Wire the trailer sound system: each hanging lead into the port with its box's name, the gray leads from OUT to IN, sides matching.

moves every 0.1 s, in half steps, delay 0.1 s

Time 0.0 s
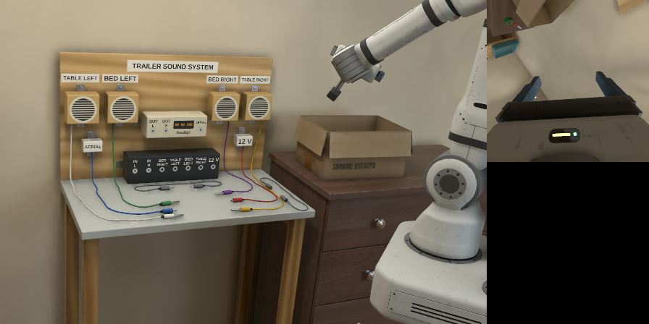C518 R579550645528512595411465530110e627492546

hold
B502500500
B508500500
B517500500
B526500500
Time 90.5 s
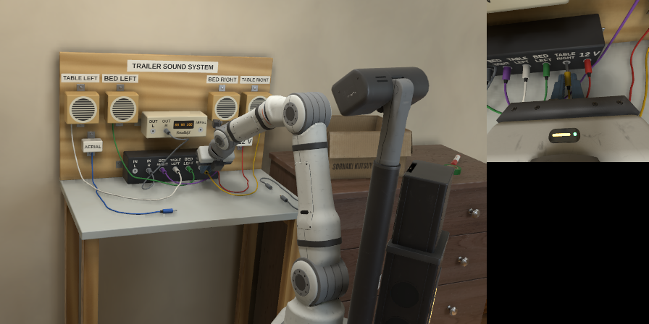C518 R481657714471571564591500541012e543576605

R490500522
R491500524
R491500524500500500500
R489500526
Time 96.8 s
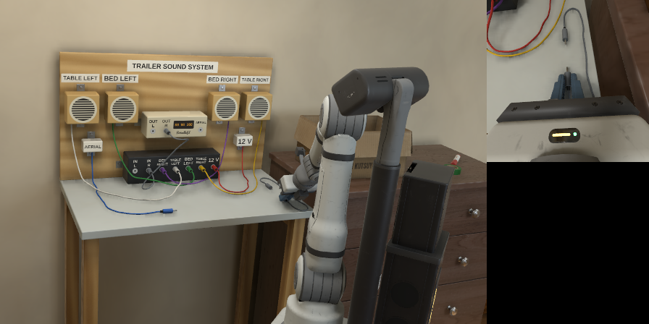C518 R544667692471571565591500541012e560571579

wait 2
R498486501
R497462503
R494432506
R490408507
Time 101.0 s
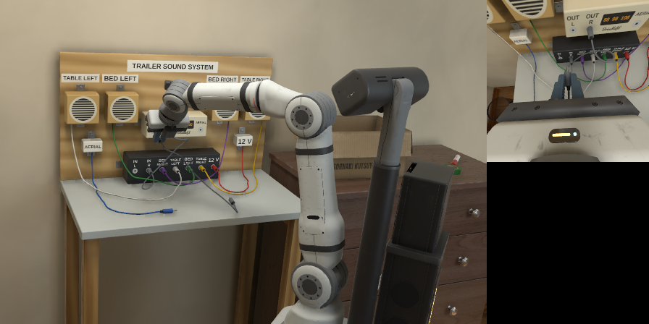C518 R446625674472571564591499541012e543573588

R456602535
R459600538
R463592541
R469578541
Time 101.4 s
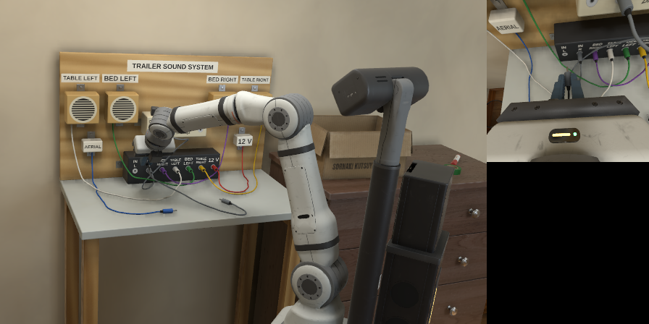C518 R437645681472571564591499541012e531577596

R477560541
R485544532
R492526521
R497510509
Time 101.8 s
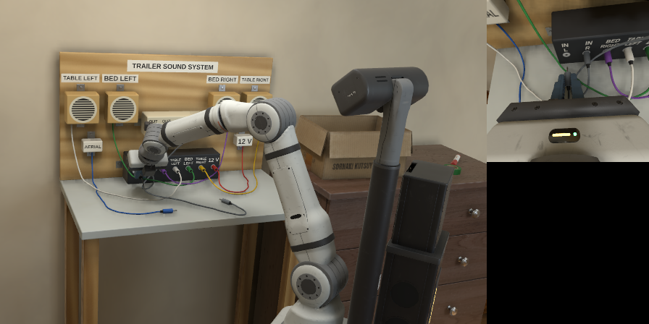C518 R432657688472571564591500541012e522582603

hold
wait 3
R494498514
R489496526500498500500
R488498529
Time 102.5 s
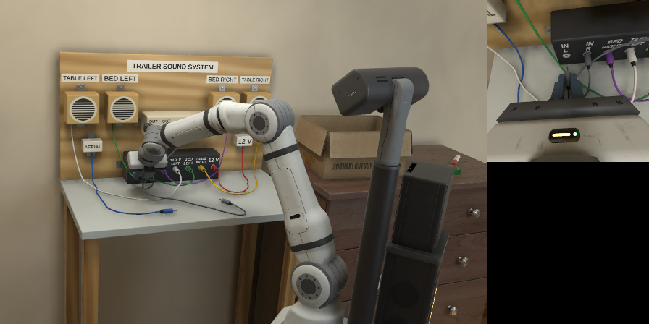C518 R431658689471571564591500541012e521583604

R491498519
R494498514501500502500
R495500512
R497500511
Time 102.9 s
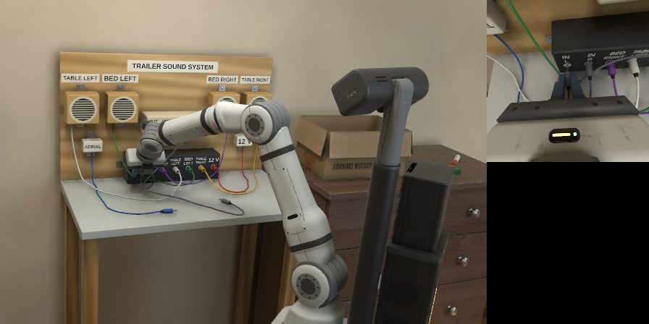C518 R429657694471571564591500542012e519585607

R497500509
hold
hold
hold
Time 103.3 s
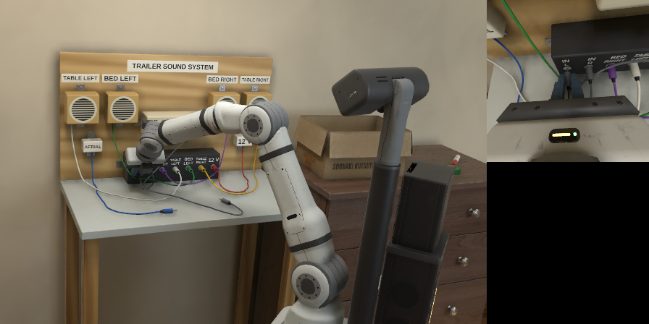C518 R429657695471571564591500542012e518585608

R497500509
R494500514
R491500519
R492500521
R489500526
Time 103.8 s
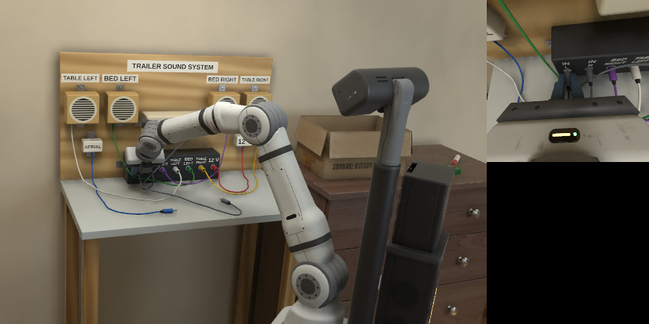C518 R428657696471572563591500542012e517586609

R489500526
hold
hold
R495500516
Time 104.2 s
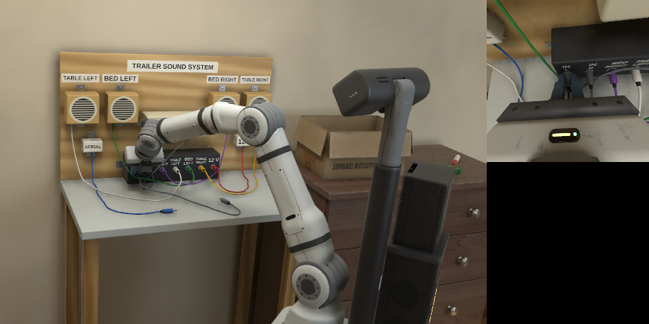C518 R428657698471572563591500542012e516587610

R497500509
R499500503
R501500497
hold
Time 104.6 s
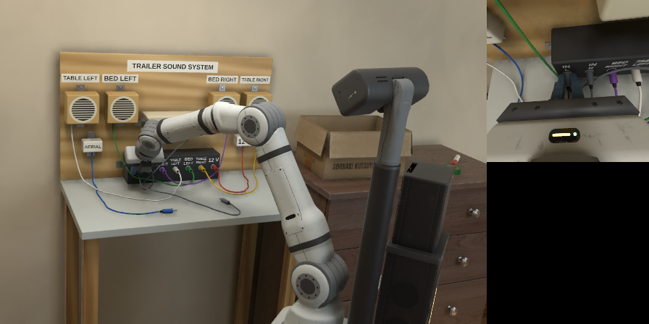C518 R428657698471572563591500542012e517586609

hold
R501500497500500500514
hold
hold
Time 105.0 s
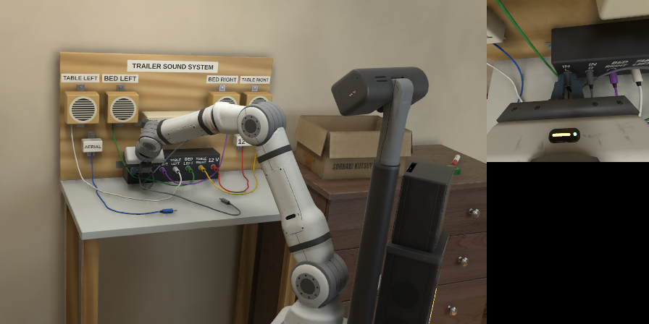C518 R428657698470571564591500542012e517586609

hold
hold
R500498500
R501494497
R508480485
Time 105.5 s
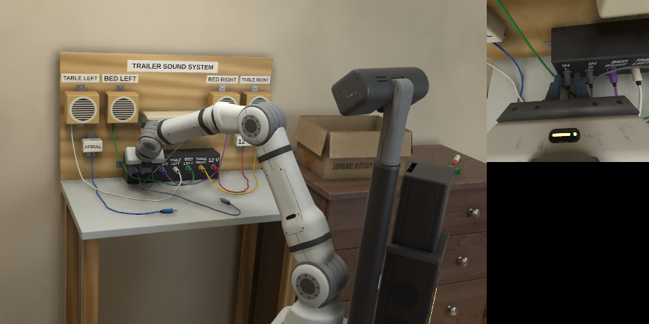C518 R428657697470571564591500542026e517586609

R517464467
R534448447500498500500
R554444439500496500500
R578454442500494500500
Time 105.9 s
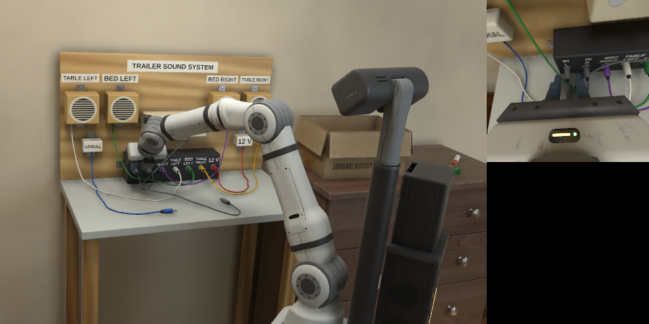C518 R431651692470571564591500542026e522582604

R596470451500492500500
R606488458499490498500
R612494463499490498500
R613498465500490500500
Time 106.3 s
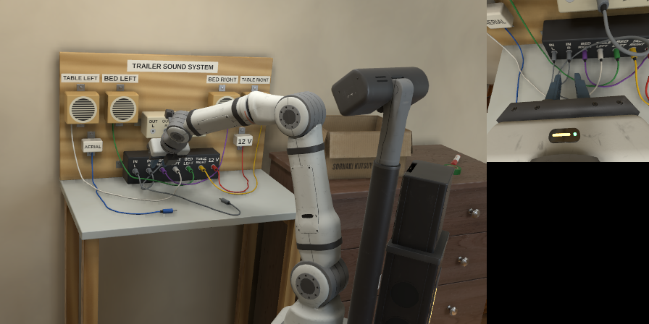C518 R449645681467571562588500547026e540574593

R613498467500490500500
R613498465500490500500
R611498465499490498500
R609500466499490498500
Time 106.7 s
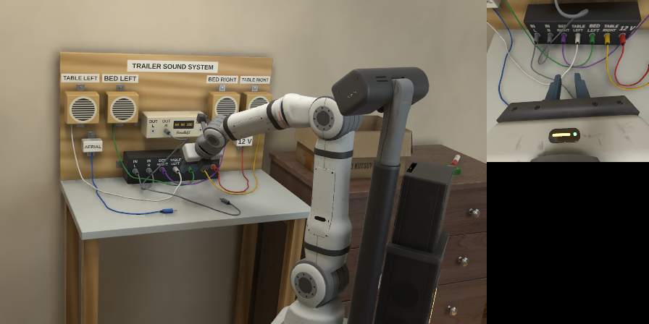C518 R472644675462570560584500554026e558571580

R606500471499490498500
R597504482500492500500
R583510497500492500500
R562514510499494498500
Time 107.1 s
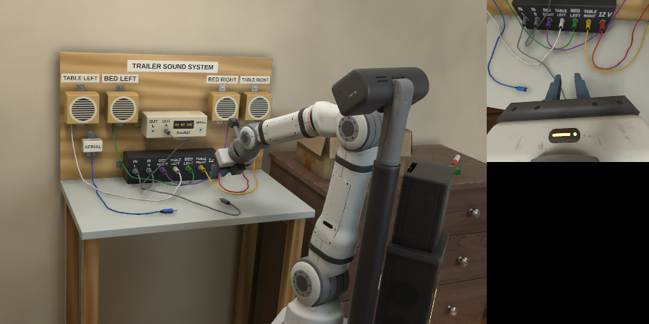C518 R493644669458570557581501559026e570573565

R543514516499496498500
R523510512
R510504505
hold
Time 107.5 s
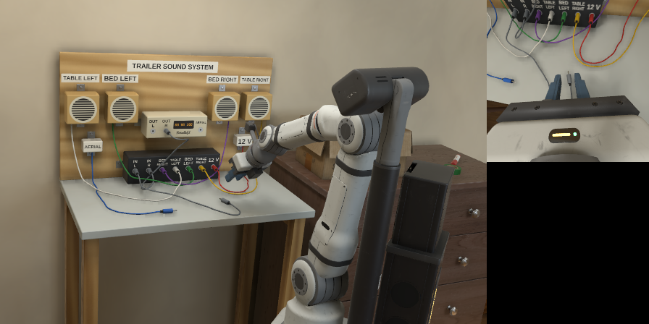C518 R503647671456571555579501562026e569573561

hold
hold
R495514504500496500500
R490526509500494500500
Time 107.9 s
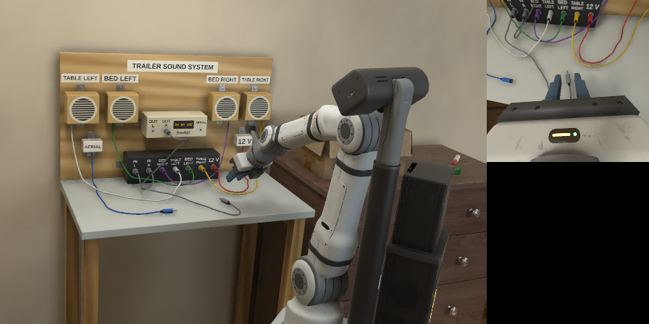C518 R503647671456571556579500561026e569573561

R487538512500492500500
R487536512502492499500
R489532512502492499500
R490526509500494500500
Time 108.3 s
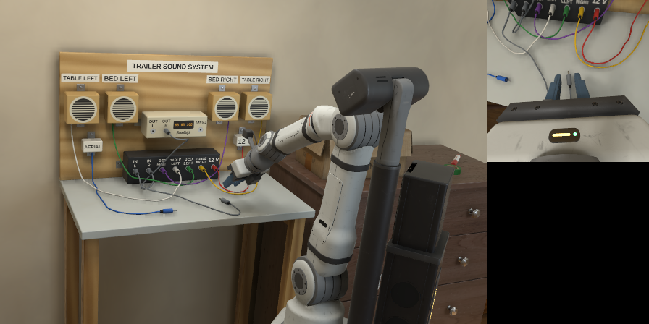C518 R501653673454571554576500565026e566572567

R495514506
hold
hold
hold
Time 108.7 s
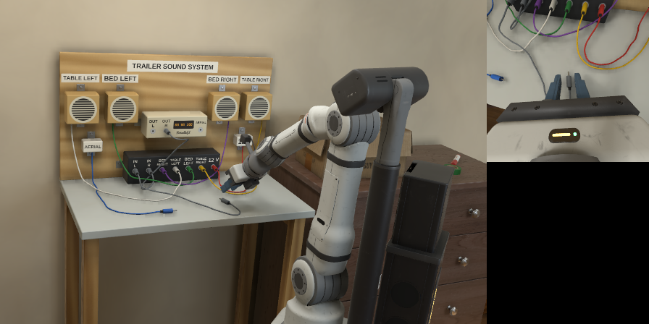C518 R500657675452571552574500567026e564572570

hold
R498514501
R497530503
R495542506
R496540508
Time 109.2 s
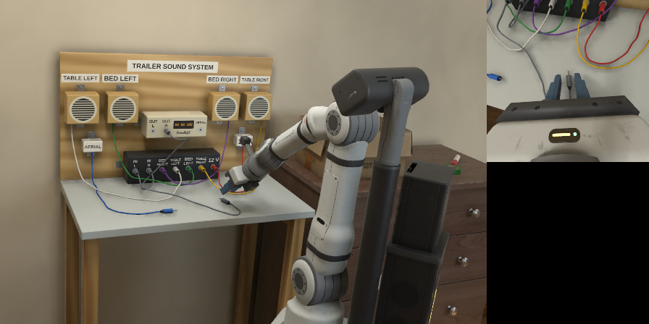C518 R499659675452571552574500567026e563572572

R497534505
R499526503
R500514500
hold
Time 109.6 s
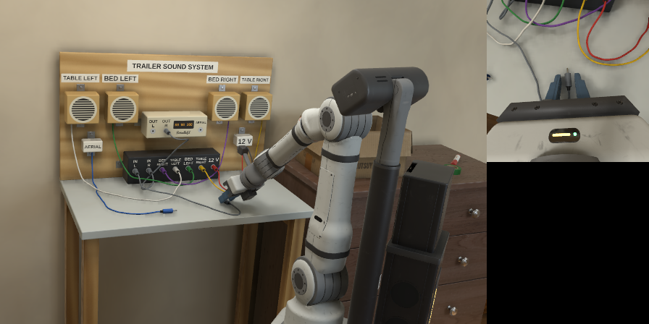C518 R499666676452571552574500567026e561571577

hold
hold
R500500500500500500474
hold
hold
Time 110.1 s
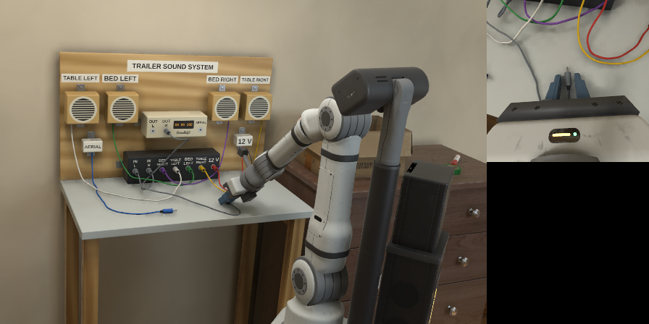C518 R499667676452571552574500567024e560571577

hold
hold
hold
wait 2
R500486500
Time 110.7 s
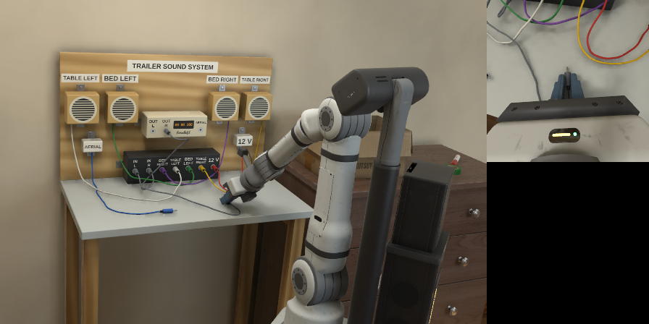C518 R499667676452571552574500567012e560571577

R498464501500502500500
R496448499500504500500
R494444500500504500500
R490446501500504500500
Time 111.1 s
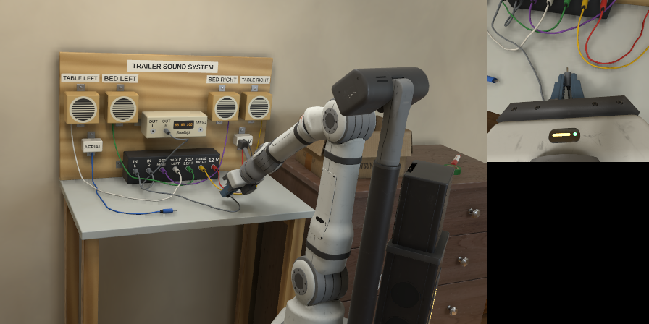C518 R498660676453571553575500566012e562571574

R488446502500504500500
R479438500500506500500
R465422501500508500500
R452406500500510500500
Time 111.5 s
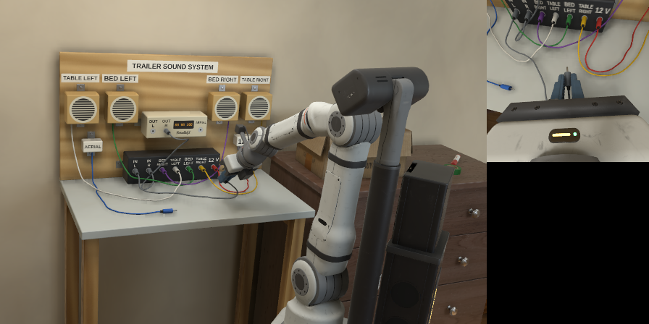C518 R495648676455571555577500564012e565572570

R446402500498512501500
R442404501499512503500
R435410506501512502500
R426422513500512500500
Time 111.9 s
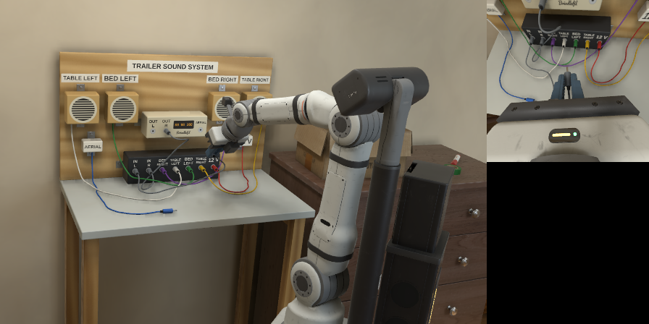C518 R484629676460571558582500557012e566572571

R414438521500512500500
R404460528500512500500
R398480534501510502500
R399496538501510502500
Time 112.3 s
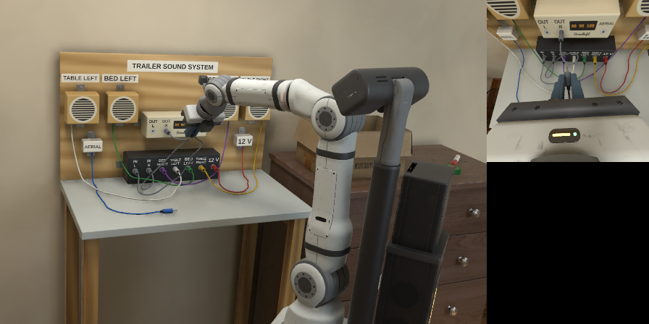C518 R466617680465571561587499550012e558571581

R402504541501510502500
R416516541500510500500
R438530542500508500500
R462536539501506502500
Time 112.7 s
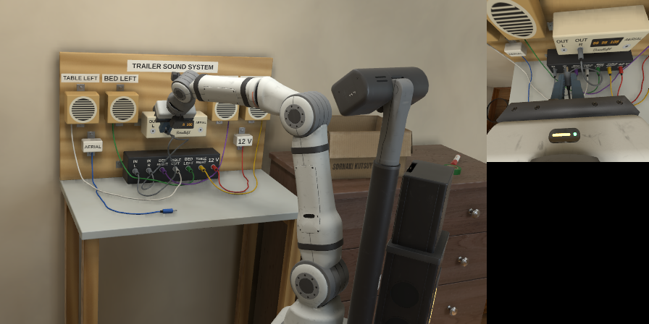C518 R448619688470571563590500544012e541574593

R480534531501504502500
R492524521
hold
hold
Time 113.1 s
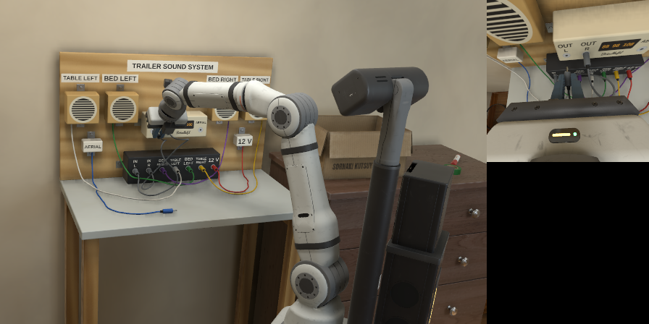C518 R444625694471571564591500541012e534577599

hold
R500500500
R499500503
R493498513500502500500
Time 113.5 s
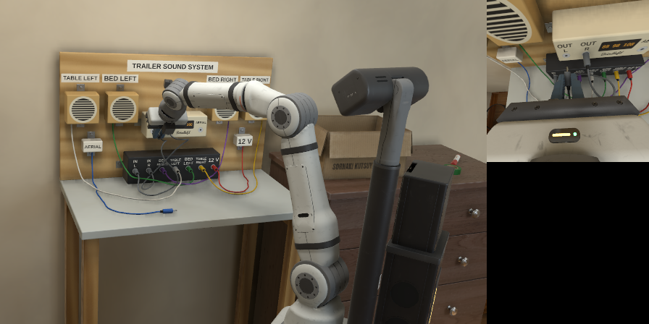C518 R444625694471571564591500541012e534577599

R489496524
R489498526
R494500521
R495498512
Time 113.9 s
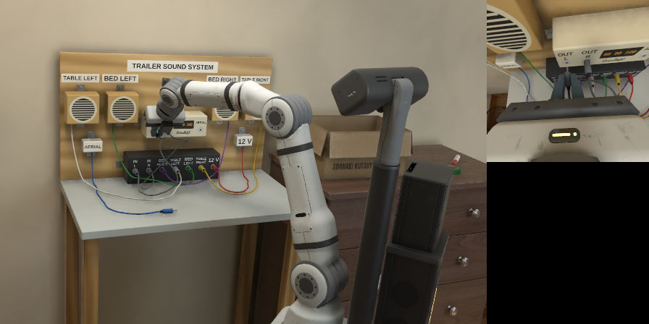C518 R442625698471571564591500541012e531578602

R495498510
R495500510
R495500510
hold
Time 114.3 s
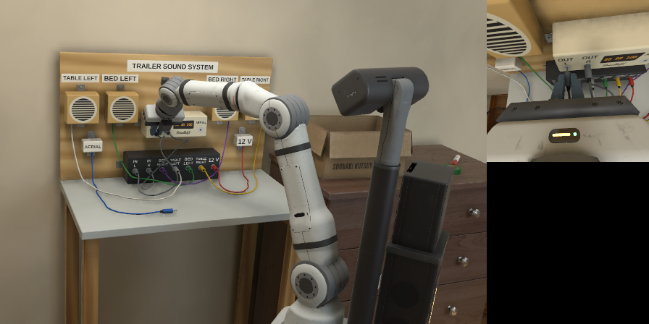C518 R441625700471571564591500541012e530579603

hold
hold
R499500509
R494500514
R493500519
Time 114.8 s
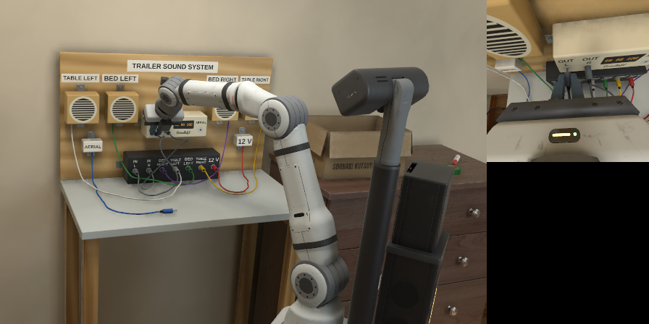C518 R440625701471571564591500541012e529580604

R493500519
R490500522
R491500524
R491500519
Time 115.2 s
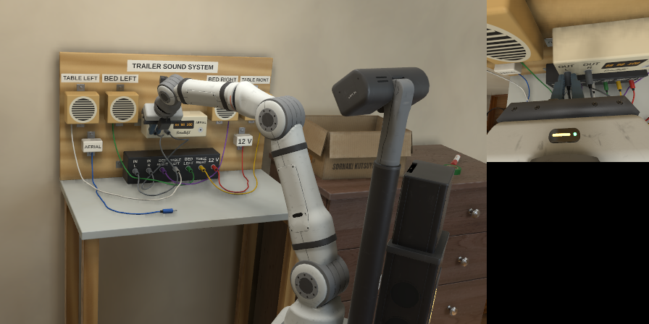C518 R440625703472572563591500541012e527581606

hold
hold
R494500514
R498500507
R501500502
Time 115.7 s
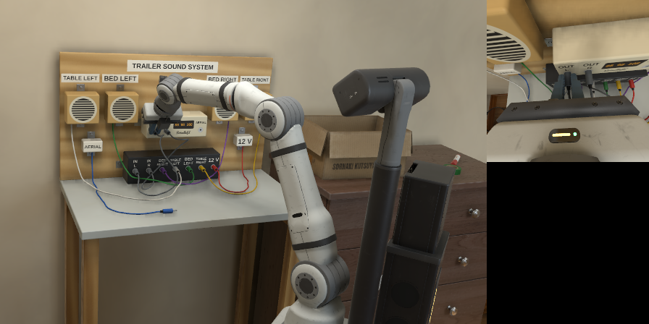C518 R440625703472572563591500540012e527581607

R501500497
hold
hold
R501498497500500500514
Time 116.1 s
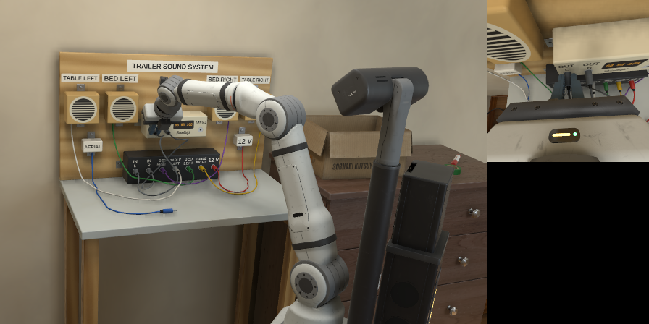C518 R440625703471571564591500541012e528580605

hold
hold
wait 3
R501500497
hold
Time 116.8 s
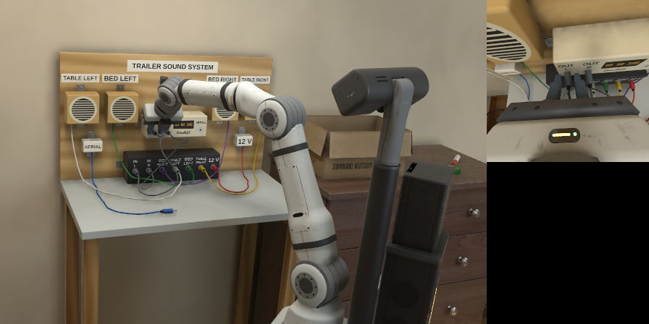C518 R440625702471571564591500541026e528580605

hold
R500498500
R501496497
R509490481500502500500
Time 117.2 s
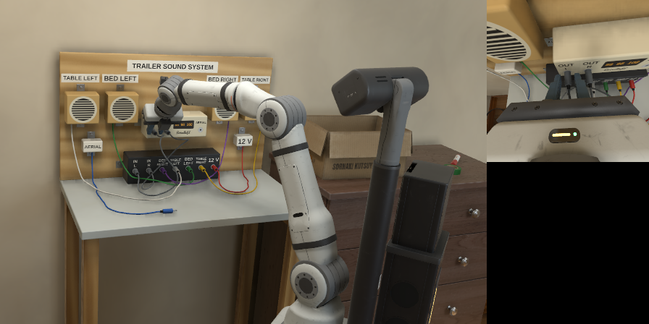C518 R440625702471571564591500541026e528580605

R520484456500504500500
R532474427500508500500
R539474410500514500500
R538486413500524500500
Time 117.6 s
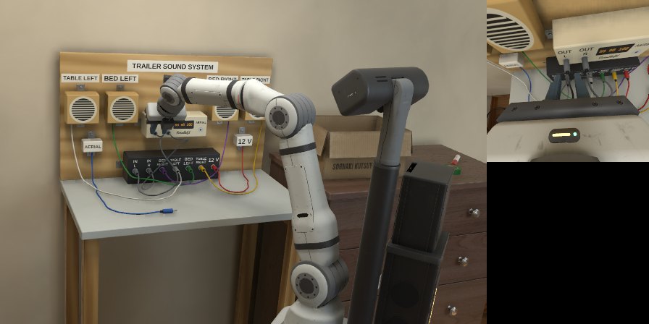C518 R444621692474571566593500537026e533577600

R531504425499532498500
R520522443497538499500
R512530458498540501500
R508534466500542500500
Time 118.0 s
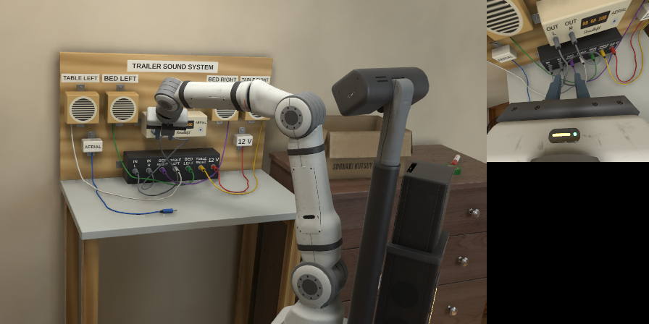C518 R450622678489571570599500515026e538575592

R509536468499542498500
R508536466500540500500
R508534466498540501500
R510534465498540501500
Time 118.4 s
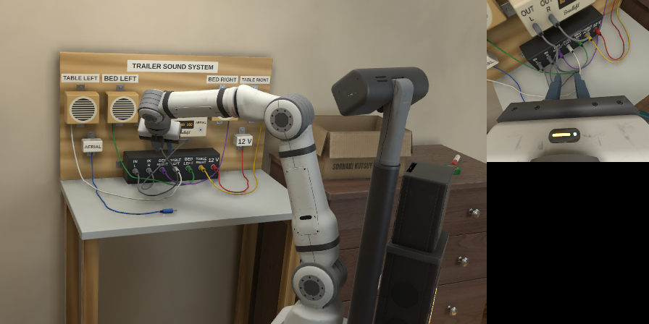C518 R452630672509570570599500487026e531576592

R508536464500540500500
R510536463500540500500
R507534462499540498500
R510534463497540499500
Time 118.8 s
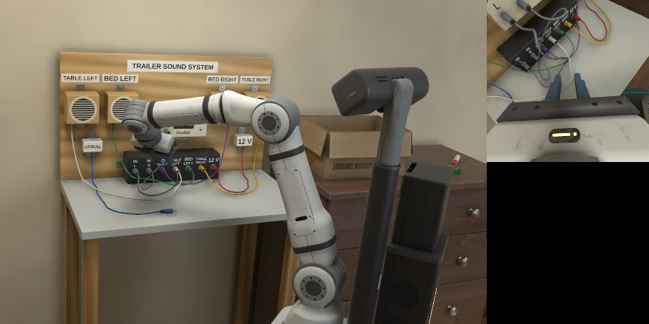C518 R454636664528571565592500460026e524579593

R508534464500540500500
R510534463500540500500
R507534462500540500500
R507534462498540501500
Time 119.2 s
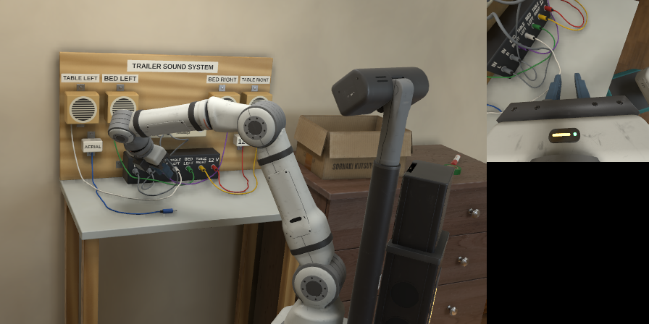C518 R456643657545570555577500436026e516583594

R507534462498540501500
R506536467500540500500
R506536471500538500500
R505532482500534500500
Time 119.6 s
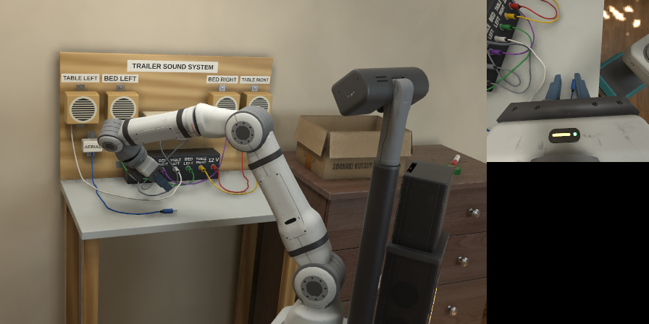C518 R457650650558571540556501417026e509587596

R503528491498530501500
R501522496498522501500
R501516497500516500500
R501508497500508500500
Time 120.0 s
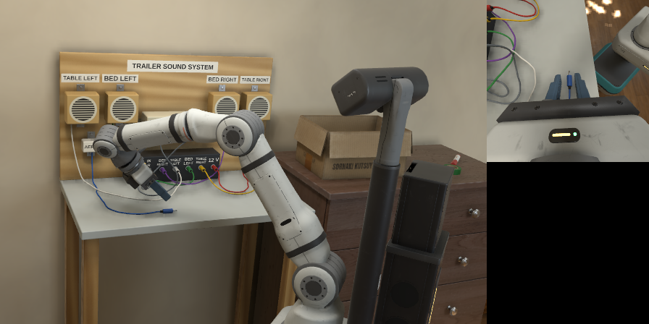C518 R458656648565571528540500408026e504591599

R502502499500504500500
hold
hold
hold
R503514501
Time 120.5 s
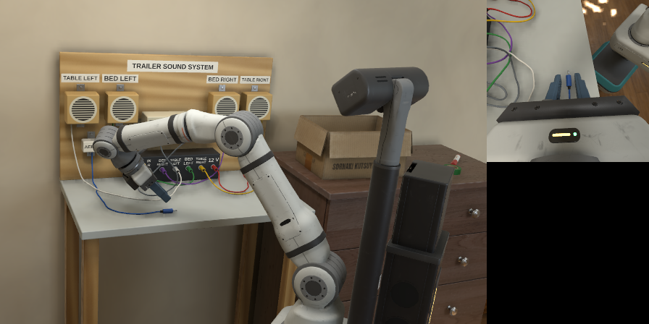C518 R458656648566571526537500407026e504591600

R507528502
R507538502500502500500
R507538502
R505532503
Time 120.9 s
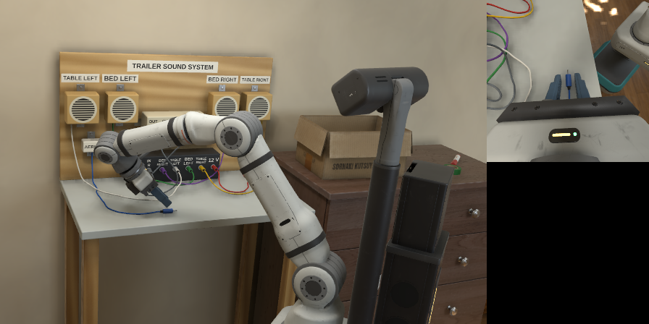C518 R459661648566571526537500407026e503592601

R504524501
R502512499
hold
hold
